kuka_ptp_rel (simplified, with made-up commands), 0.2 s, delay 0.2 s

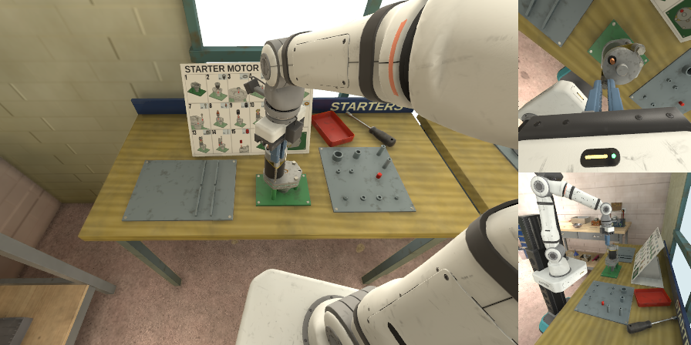R joints -34 -2 119 0 63 -28, 366 210 199, 0 0 -100, 88 -47 0, 9. Torso joints 407. Camera -3 168 605, 60 14 -79, 23 -97 0

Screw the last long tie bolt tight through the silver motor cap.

PTP_REL {A1 -0.10, A2 0.05, A3 -0.04, A4 -0.07, A5 0.00, A6 23.64}
GRIP(0.0)
